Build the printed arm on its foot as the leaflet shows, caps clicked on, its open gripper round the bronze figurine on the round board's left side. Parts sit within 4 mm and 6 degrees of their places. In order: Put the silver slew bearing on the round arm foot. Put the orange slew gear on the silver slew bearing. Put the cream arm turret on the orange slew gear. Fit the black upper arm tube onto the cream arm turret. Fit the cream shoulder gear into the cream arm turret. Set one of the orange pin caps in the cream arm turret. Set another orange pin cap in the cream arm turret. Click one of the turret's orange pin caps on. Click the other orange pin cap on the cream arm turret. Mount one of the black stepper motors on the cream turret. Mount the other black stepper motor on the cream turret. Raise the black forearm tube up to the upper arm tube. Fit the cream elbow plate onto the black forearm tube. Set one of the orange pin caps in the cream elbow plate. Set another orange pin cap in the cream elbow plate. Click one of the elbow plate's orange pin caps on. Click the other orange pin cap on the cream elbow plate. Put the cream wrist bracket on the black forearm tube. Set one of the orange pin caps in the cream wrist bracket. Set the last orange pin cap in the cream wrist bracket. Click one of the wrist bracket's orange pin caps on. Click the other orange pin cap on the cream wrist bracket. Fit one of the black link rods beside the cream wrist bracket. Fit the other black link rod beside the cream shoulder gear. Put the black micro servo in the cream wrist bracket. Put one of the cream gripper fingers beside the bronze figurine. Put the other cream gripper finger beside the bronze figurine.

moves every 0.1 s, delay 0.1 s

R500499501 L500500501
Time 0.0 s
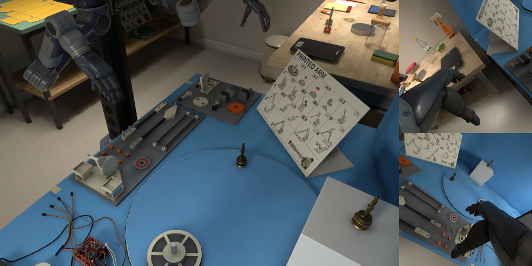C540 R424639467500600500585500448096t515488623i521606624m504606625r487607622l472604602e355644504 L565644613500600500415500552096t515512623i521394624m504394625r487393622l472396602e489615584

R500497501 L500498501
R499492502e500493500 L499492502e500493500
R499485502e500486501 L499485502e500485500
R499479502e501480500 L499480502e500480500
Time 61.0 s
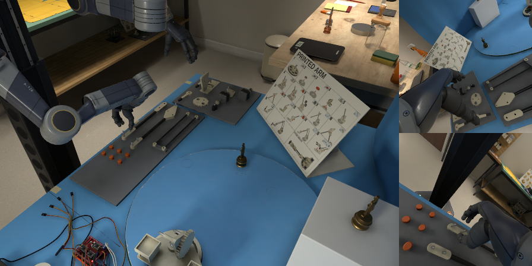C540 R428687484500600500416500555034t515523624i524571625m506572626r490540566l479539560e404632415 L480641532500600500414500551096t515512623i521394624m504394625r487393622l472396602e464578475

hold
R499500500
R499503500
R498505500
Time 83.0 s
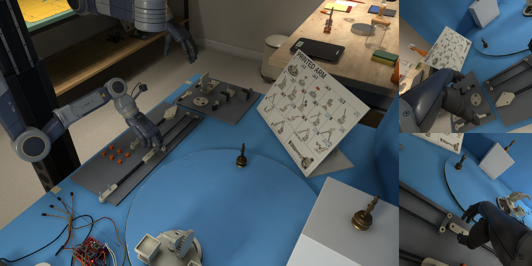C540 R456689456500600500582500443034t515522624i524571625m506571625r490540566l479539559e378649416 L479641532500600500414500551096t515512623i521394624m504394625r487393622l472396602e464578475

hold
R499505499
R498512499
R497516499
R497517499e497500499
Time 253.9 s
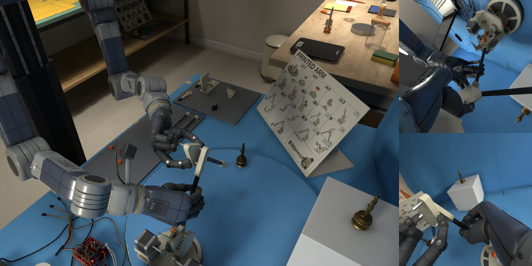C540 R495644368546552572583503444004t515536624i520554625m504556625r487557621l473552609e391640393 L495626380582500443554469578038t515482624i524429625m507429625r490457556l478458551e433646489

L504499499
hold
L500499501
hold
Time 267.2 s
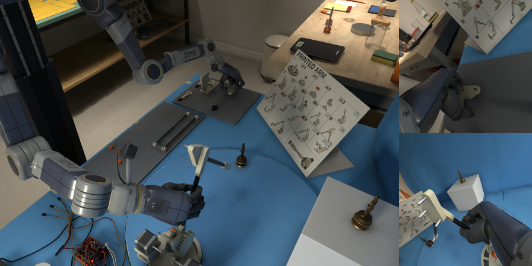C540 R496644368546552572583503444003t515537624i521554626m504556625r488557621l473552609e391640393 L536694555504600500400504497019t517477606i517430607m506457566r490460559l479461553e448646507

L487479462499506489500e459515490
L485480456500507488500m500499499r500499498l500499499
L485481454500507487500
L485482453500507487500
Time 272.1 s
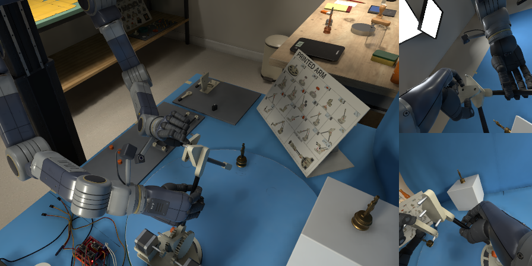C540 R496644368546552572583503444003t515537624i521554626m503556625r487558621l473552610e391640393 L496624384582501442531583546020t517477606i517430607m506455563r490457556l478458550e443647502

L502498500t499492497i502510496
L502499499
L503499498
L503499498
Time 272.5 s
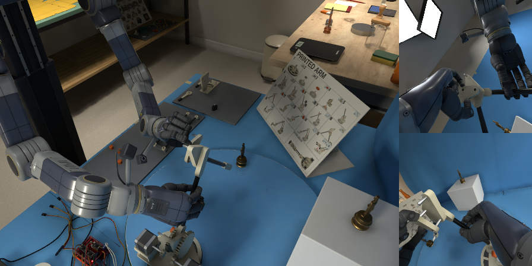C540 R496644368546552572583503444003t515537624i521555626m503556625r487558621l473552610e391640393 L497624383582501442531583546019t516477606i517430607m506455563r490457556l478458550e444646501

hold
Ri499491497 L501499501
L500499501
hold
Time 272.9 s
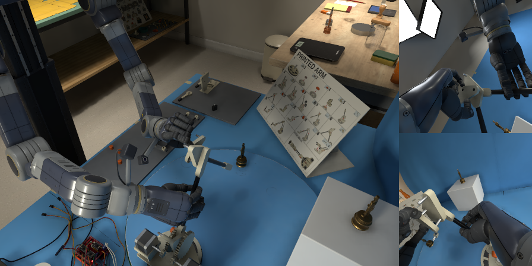C540 R496644368546552572583503444003t515537624i520555626m503556625r487558621l473552610e391640393 L498624382582501442531583546019t516477606i517430607m506455563r490457556l478458550e445646500

hold
L501499500499499500500
L502500499498499499500
L504500498497498498500
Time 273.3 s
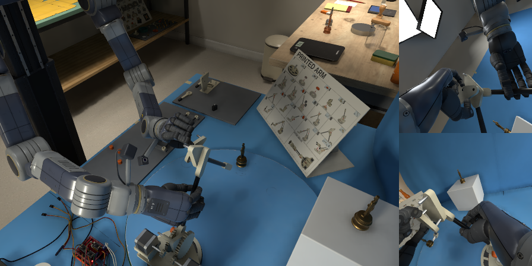C540 R496644368547552571583503444003t515537624i520555626m503556625r487558621l473552610e391640393 L499624382582499443532584545019t516477606i517430607m506455563r490457556l478458550e445646499

L506501497497497499500
Rt502513495i500489495m501493497l500499499 L505500497497498499500
L504500498498499499500
hold
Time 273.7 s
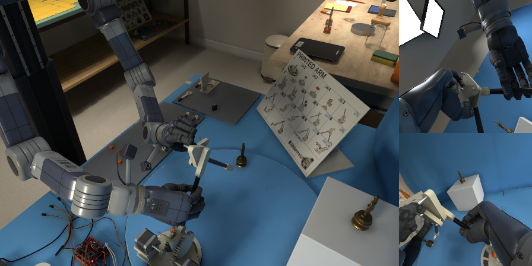C540 R496644368546552571583503444002t515538624i521554625m504556625r487558621l473552609e391640393 L501624380584496445532585542019t516477606i517430607m506455563r490457556l478458550e446644496

Rt501513495i500491497m501495498 L500500501
hold
hold
R499499502500500500500 L500500500500498499500t501492498i501510497
L500500500499497499500
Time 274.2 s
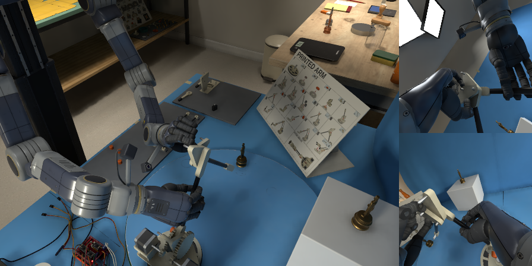C540 R496644368546553571583502444002t515538623i522555626m505556625r487558621l473552609e391640393 L501624380585495447532585542019t516477606i517430607m506455563r490457556l478458550e446643495

L500500500499497499500
L501500500499497499500
hold
hold
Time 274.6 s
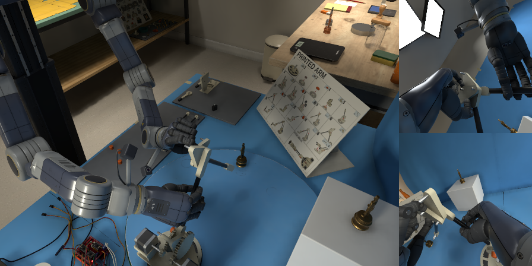C540 R496644368547553571583502444002t515538623i521555626m505556625r487558621l473552609e391640393 L501624380586494449531585542019t516477606i517430607m506455563r490457556l478458550e446643494

hold
Rt501512496i498490496 Lt501494498i501507497
Lt500498499i500503499
Lt500501500i500499500
Lt500503500i500498500
R498499502 Lt500504500i500497500
Lt499505500i499496500
Lt499505501i499494501m500501505r500502504l500502504
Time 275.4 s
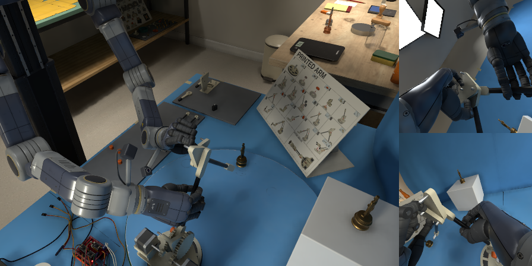C540 R496644368546553571583502444002t515538623i521555626m505556625r487558621l473552609e391640392 L501624380586494449531585542024t515480606i517427607m506455563r490457556l478458550e446643494

Lt499505501i499494501m500502507r500501504l500501503
Rm500494497l502499500 L500498502t501503500m500501508r500502507l501502506
L498498503t501502500i499496501m500500506l501501503
L495499505i499498501m500500505r500501506l501501506
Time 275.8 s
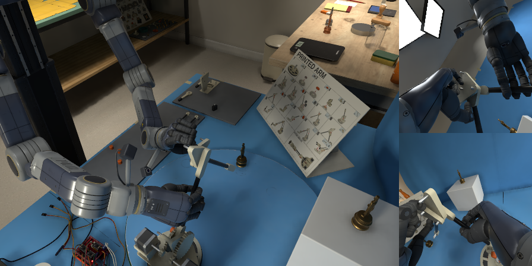C540 R496644368546552571583502444002t515538623i521555626m505556625r487558621l473552609e391640392 L501624380586494449531585542030t515484607i516422607m506457570r490459561l478460555e445643494

L488500509t501496500i501504500m500500502r500501503l501500503
L481500512t501492499i501509498m500500498r500500499l501500500
L480500512t501489498i502511497m500500497l501500497
L484500510t500502500i499498501m500500502r500500501l500500501
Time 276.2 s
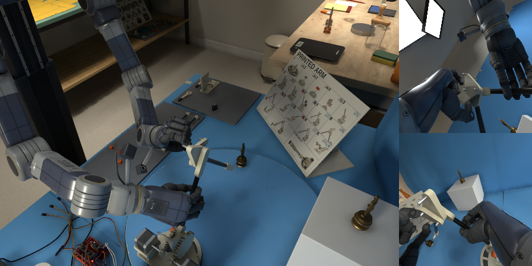C540 R495644368546553571583502444002t515537624i521554625m505555625r487558621l474552609e391640393 L494625384586494450531585542020t516478606i517429606m506456571r490460563l479461557e441647499

L491500506i499494502r500500502l500500502
Rm500495498l500499499 Ll500500502
L499499501r500500501l500500501
hold
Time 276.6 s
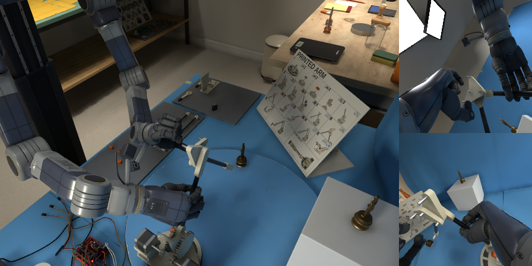C540 R495644368546553571583502444002t515537624i521554625m504555625r487558621l473552609e391640393 L492625386586494450531585542028t516483607i516423608m506457574r490460565l479461559e440648500

hold
Rm500496498l499500500
hold
Lt501502503i499497505
Lt503509512i499488514
Lt499518517i499478516
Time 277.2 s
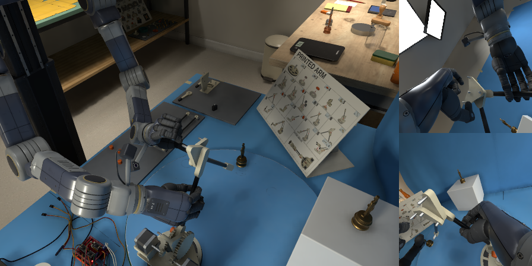C540 R495644368546552571583502444002t515537624i521554625m504555625r487558621l473552609e391640393 L492625385586494450531585542038t518488615i515414618m506457575r490460566l479461560e440648500

Lt496524512i500477509
Lt498519505i501486502
Lt501511500
Lt501504499i501498500
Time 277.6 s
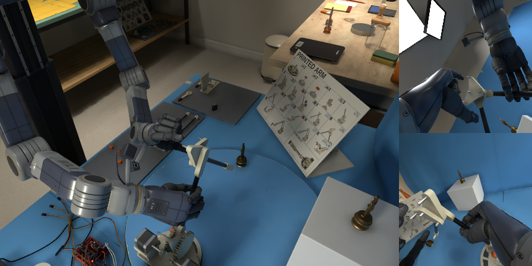C540 R495644368546552571583502444002t515537624i521554625m504555625r487558621l473552609e391640393 L492625385586494450531585542070t515510624i515395624m506457575r490460566l479461560e440648500

Lt500502499i500499500
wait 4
Rt501513496m500495498l501499500
hold
hold
hold
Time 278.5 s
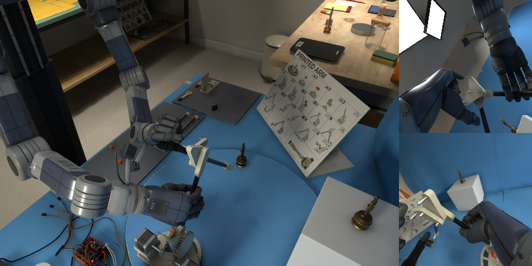C540 R495644368546552571583502444002t515537624i521554625m504555625r487558621l473552609e391640393 L492625385586494450531585542072t515512623i515394624m506457575r490460566l479461560e440648500

L497501504502501500500t500485502i500508502
L494503507504503501500t500482502i500512502
L491507511507505502500t500483501i500511501
L488509514509506502500t500488500i500512500
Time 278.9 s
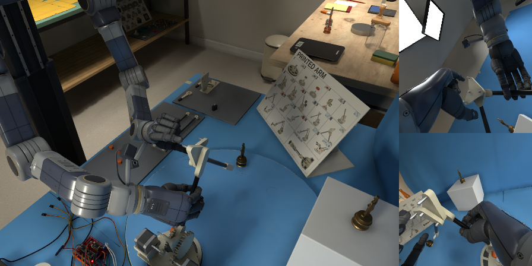C540 R495644368546552571583502444002t515537624i521554625m504555625r487558621l473552609e391640393 L489628388583500445532582548048t516495624i515407626m506456575r490460566l479461560e438650505

L485512517511508503500t500487500i500511500
L483514519513509504500t500484500i500512500
L483514519514509503500t500487500i500511500e491505529
Rt500514495i500490496 L483512518513510503500t500490500i500511500e499502528
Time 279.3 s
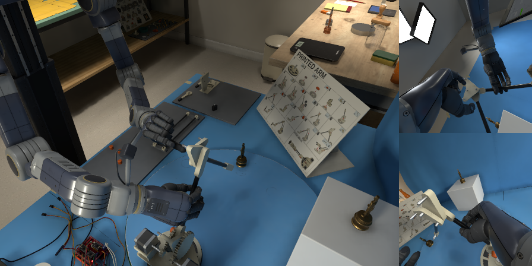C540 R495644368546552571583502444002t515537624i521554625m504555625r487558621l473552609e391640393 L482634395576514437535574558027t515480625i515420626m506456575r490460566l479461560e432653518

L484513518513510503500t500493500i500512500e504499527
L484514518514510504500t500499500i500511500e510496528
L483514519514510504500t500497500i500506500
L482515519514510504500t500496499i500506499m500500499
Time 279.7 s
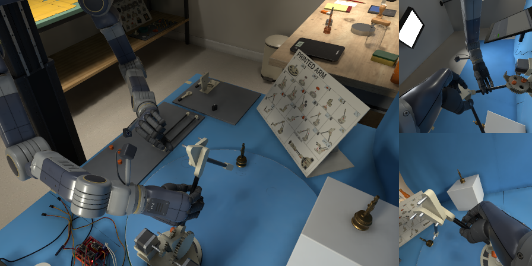C540 R495644368546552571583503444002t515537624i522553625m504555625r487558621l473552609e391640392 L475640402565531430541563566016t515475625i515432626m506457575r490460566l479461560e436652530

L482517519515510504500t501482495i502516495m500500497r500500498l500500498e519489525
L482517519515510504500t500496499i500506499m500500499r501500500l501500500e517489521
L481516519515511504500t499503501i499496501m500500501r500500501e519488519
L482516520516511504500l500500501e523485517
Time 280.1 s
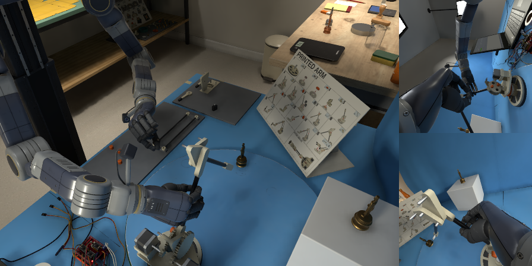C540 R495644368546553571583503444002t515537624i522553625m504555625r487558621l473552609e391640393 L466648411552550431548550572004t515467623i516440624m507457573r490460566l479461559e443647540

L482515519515511504500i499494501e525483515
L482515518515510504500e526482512
L482516518515510504500e527481508
L482516518515511504500
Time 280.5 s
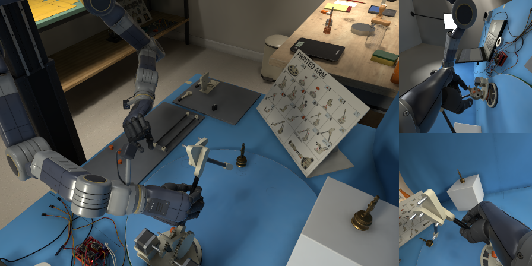C540 R495644368546553571583502444002t515537624i522553625m504555625r487558621l473552609e391640392 L457657420536570439558535574012t515472624i515434625m507456574r490460566l478461560e453640546

L481515517515511504500
L481515517515510503500
L481515517515510503500
L482515517514510504500
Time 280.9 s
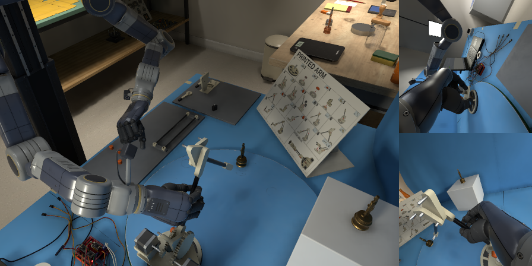C540 R495644368546553571583503444002t515537624i522553625m504555625r487558621l473552609e391640392 L448665428523584452568521570012t515472624i515434625m507456574r490460566l478461560e462633546

L482516517514510504500
L481516517515510504500
L481516516515510504500
L482517516515511504500
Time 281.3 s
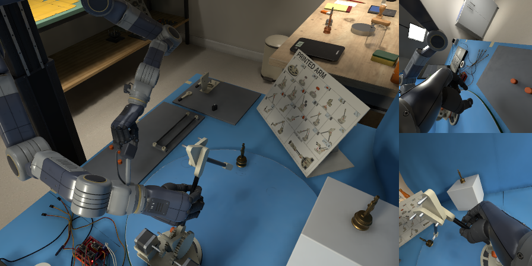C540 R495644368546553571583502444002t515537624i522553625m504555625r487558621l473552609e391640392 L441672435513593467576512563012t515472624i515434625m507456574r490460566l478461560e469628542

L482517517515511504500
Rt502514495 L481516517515510504500
L482517516514509503500
L483518514513509503500
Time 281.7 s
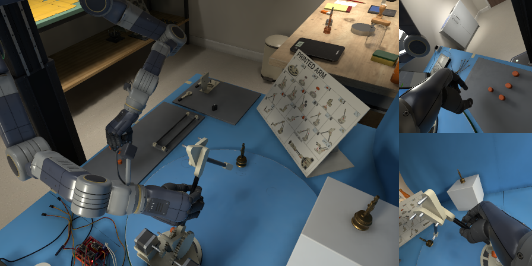C540 R495644368546553571583503444002t515537624i522553625m504555625r487558621l473552609e391640393 L433680443504599487585503552012t515472624i515434625m507456574r490460566l478461560e474625535

L486518512511508503500
L489517509508505502500
L493514506504503501500
L496510503502502501500
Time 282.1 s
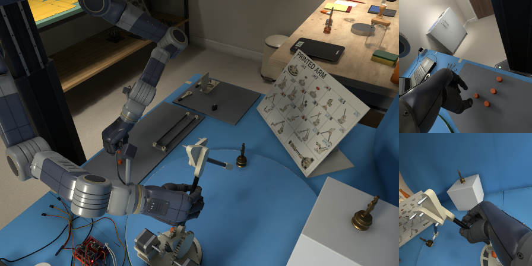C540 R495644368546553571583502444002t515537624i522553625m504555625r487558621l473552609e391640393 L428687447501600499589500545012t515472624i515434625m507456574r490460566l478461560e474626530

L498506501
hold
L500500501
L500500501
hold
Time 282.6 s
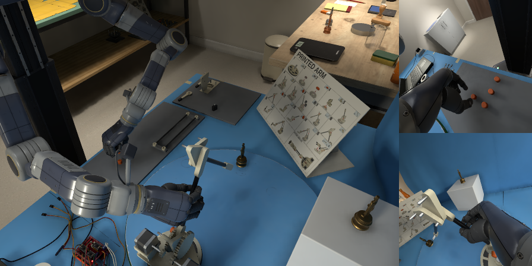C540 R495644368546553571583502444002t515537624i522553625m504555625r487558621l473552609e391640393 L428689448500600500590500544012t515472624i515434625m507456574r490460566l478461560e474626529

hold
hold
L500500500
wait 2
L499500500
L499503500
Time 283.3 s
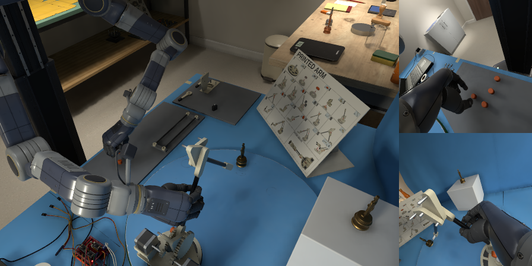C540 R495644368546553571583502444002t515537624i522553625m504555625r487558621l473552609e391640392 L428689447500600500590500544012t515472624i515434625m507456574r490460566l478461560e474627529

L499506500
L499511500
L499515499
L499514500
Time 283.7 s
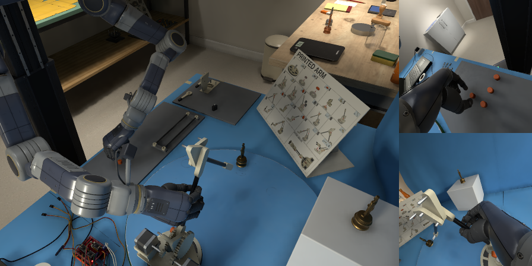C540 R495644368546553571583502444002t515537624i522553625m504555625r487558621l473552609e391640393 L428694447500600500590500544012t515472624i515434625m507456574r490460566l478461560e472628528

L500511501
L500508500
L499505500
hold
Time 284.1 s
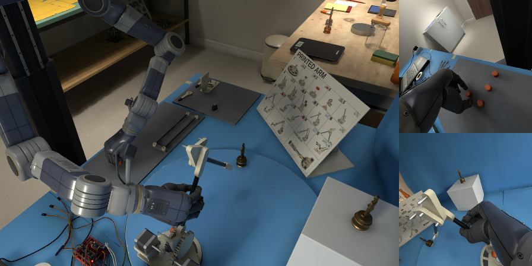C540 R495644368546553571583502444002t515537624i522553625m504555625r487558621l473552609e391640393 L428698447500600500590500544012t515472624i515434625m507456574r490460566l478461560e471630528

hold
Lt500495500i500503500
Lt500494500i500504500
Li500504500
L499501501499500500500t501493499i501505500
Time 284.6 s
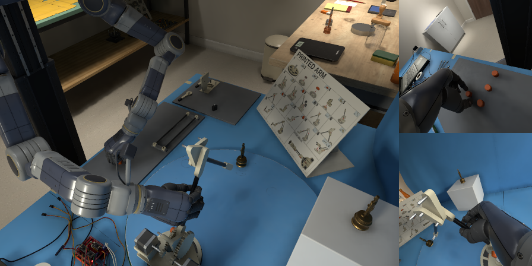C540 R495644368546553571583502444002t515537624i522553625m504555625r487558621l473552609e391640393 L428698447500600500590500544009t514471625i515437625m507456574r490460566l478461560e471629528

Lt501493499i501504500
Li500505500
Lt500493499i500505500
L498501500t500492499i500505500
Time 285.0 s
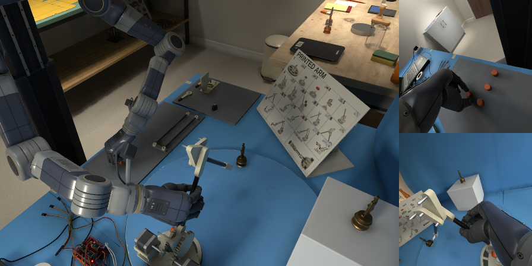C540 R495644368546553571583502444002t515537624i522553625m504555625r487558621l473552609e391640393 L428698447501600500590500544005t515469625i516442626m507456574r490460566l478461560e471629528

Lt500494498i500502499
Lt501490497i501506497m500500498r500500498l501500499
Lt501486496i502510496m500500497r500500497l501500497
Lt501486496i502511496
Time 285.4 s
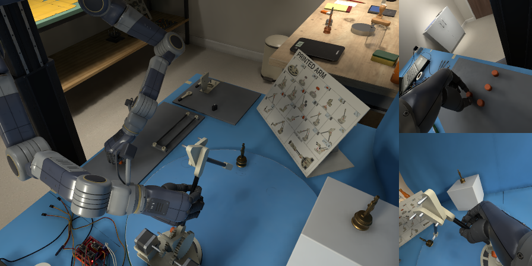C540 R495644368546553571583502444002t515537624i522553625m504555625r487558621l473552609e391640393 L428698447500600500590500544004t515468625i516443625m507456573r490460565l479461559e471629528

Lm500500497r500500497l501500497
L498499501m500500497r500500497l501500497
L498496501m500500497
Rt501515495m501494497 L499490500t501488497i501508497m500500497r500500497l500500498
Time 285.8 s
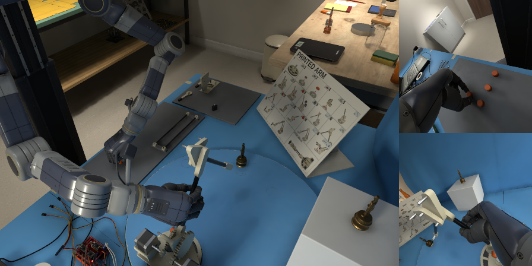C540 R495644368546553571583502444002t515537624i522553625m504555625r487558621l473552609e391640392 L428697447500600500590500544002t514467625i516443625m507456569r490460561l479461555e471629528

L501484499500500499500t502492498i501505499m500500497l500500498
L503479497499500497500t502494498i501504499m500500497r500499498l500499499
L506475493497501495500
L509474488496502492500t501495499r500498500l500499500
